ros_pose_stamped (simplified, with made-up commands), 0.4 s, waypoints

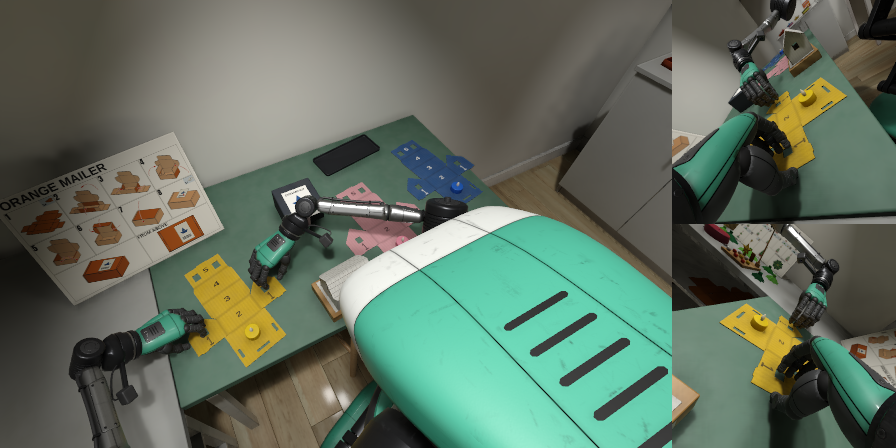R 520 -44 21, -2 27 -96, 13 96 26, 29, tips 15 25 124, 21 69 125, 4 69 125, -13 70 122, -28 72 109. L 547 188 21, -3 -27 -96, 12 96 -27, 29, tips 15 -25 124, 21 -69 125, 4 -69 125, -12 -70 122, -27 -72 109. Base. Camera 91 170 861, 40 -44 -80, -75 -66 -2
right_pose: {position: {x: 0.5200, y: -0.0438, z: 0.0206}, orientation: {x: -0.063, y: -0.989, z: -0.134, w: 0.017}}
right_gripper: {position: 0.0293}
right_thumb: {thumb_x: 0.0150, thumb_y: 0.0247, thumb_z: 0.1242}
right_index: {index_x: 0.0211, index_y: 0.0689, index_z: 0.1252}
right_middle: {middle_x: 0.0042, middle_y: 0.0692, middle_z: 0.1255}
right_ring: {ring_x: -0.0126, ring_y: 0.0703, ring_z: 0.1219}
right_little: {little_x: -0.0277, little_y: 0.0716, little_z: 0.1095}
left_pose: {position: {x: 0.5468, y: 0.1875, z: 0.0208}, orientation: {x: -0.061, y: -0.989, z: 0.134, w: 0.005}}
left_gripper: {position: 0.0292}
left_thumb: {thumb_x: 0.0154, thumb_y: -0.0252, thumb_z: 0.1243}
left_index: {index_x: 0.0209, index_y: -0.0695, index_z: 0.1254}
left_middle: {middle_x: 0.0041, middle_y: -0.0693, middle_z: 0.1254}
left_ring: {ring_x: -0.0124, ring_y: -0.0697, ring_z: 0.1217}
left_little: {little_x: -0.0275, little_y: -0.0717, little_z: 0.1093}
base: {forward: 0.0000, left: 0.0000, turn_left: 0.000}

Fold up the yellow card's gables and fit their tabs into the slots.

right_pose: {position: {x: 0.5213, y: -0.0309, z: 0.0189}, orientation: {x: -0.063, y: -0.989, z: -0.136, w: 0.018}}
right_gripper: {position: 0.0297}
right_thumb: {thumb_x: 0.0139, thumb_y: 0.0239, thumb_z: 0.1249}
right_index: {index_x: 0.0210, index_y: 0.0688, index_z: 0.1253}
right_middle: {middle_x: 0.0042, middle_y: 0.0694, middle_z: 0.1255}
right_ring: {ring_x: -0.0126, ring_y: 0.0693, ring_z: 0.1219}
right_little: {little_x: -0.0276, little_y: 0.0719, little_z: 0.1097}
left_pose: {position: {x: 0.5460, y: 0.1757, z: 0.0196}, orientation: {x: -0.061, y: -0.989, z: 0.136, w: 0.006}}
left_gripper: {position: 0.0304}
left_thumb: {thumb_x: 0.0153, thumb_y: -0.0246, thumb_z: 0.1245}
left_index: {index_x: 0.0209, index_y: -0.0697, index_z: 0.1254}
left_middle: {middle_x: 0.0041, middle_y: -0.0690, middle_z: 0.1253}
left_ring: {ring_x: -0.0124, ring_y: -0.0701, ring_z: 0.1217}
left_little: {little_x: -0.0274, little_y: -0.0716, little_z: 0.1093}
base: {forward: -0.0001, left: 0.0001, turn_left: 0.000}
